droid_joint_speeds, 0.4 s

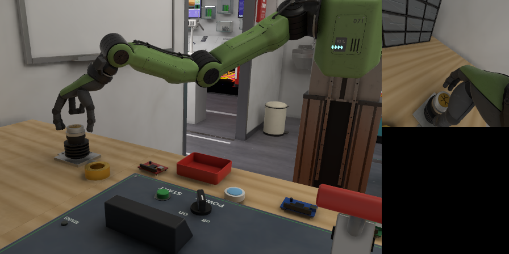R joints 51 36 53 -78 53, 628 -572 942, 15 5 -99, 29 -96 0, 66, tips 15 6 124, 23 87 125, 7 87 125, -10 40 66. Torso joints 680. Camera 1162 63 1185, -84 -46 -30, -49 87 2

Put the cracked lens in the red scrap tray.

[0.00, 0.00, 0.00, 0.00, 0.00, 0.42, 0.000, 0.022, 0.000, 0.000, -0.020, 0.000, 0.000, -0.022, 0.000, 0.000, 0.000, 0.000, 0.000]
